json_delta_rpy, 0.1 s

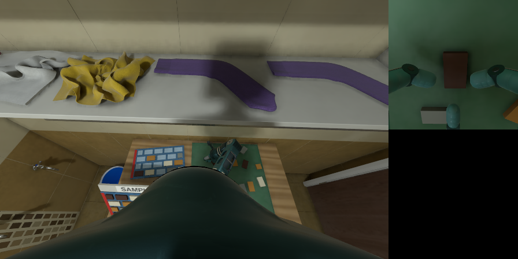R 392 -137 40, 0 0 -100, 2 -100 0, 47, tips 0 -32 137, 27 16 136, -28 16 136. Base. Head 0 57. Camera 100 -1 892, 54 0 -84, 0 -100 0

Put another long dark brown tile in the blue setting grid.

{"arm": {"position": {"x": 0.0, "y": -0.4, "z": -0.2}, "grip": 0.31}}
